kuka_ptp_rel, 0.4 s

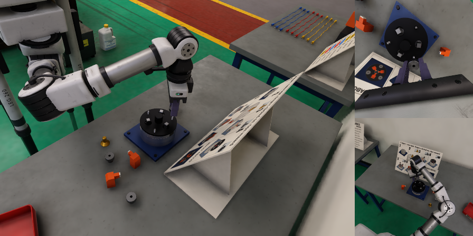R joints 26 106 -70 89 -73 109 -162, 715 182 964, 1 0 -100, -78 63 -1, 26. Torso joints 465. Base. Camera 1065 -232 1467, -44 55 -71, 70 70 12

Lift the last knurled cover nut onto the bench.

PTP_REL {A1 -2.15, A2 2.13, A3 -2.66, A4 -1.83, A5 1.40, A6 -1.95, A7 22.09}
GRIP(14.3)
